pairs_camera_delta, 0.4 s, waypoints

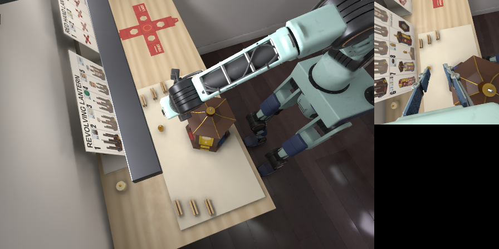R -48 -56 785, -17 3 99, 89 -42 17, 43. Base. Camera 893, -3 -42 -91

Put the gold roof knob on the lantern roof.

position x=-66 y=+47 z=+118 rotation rx=-22.3 ry=+11.6 rz=+2.5 | base forward=+0 left=+0 turn_left=+0.0
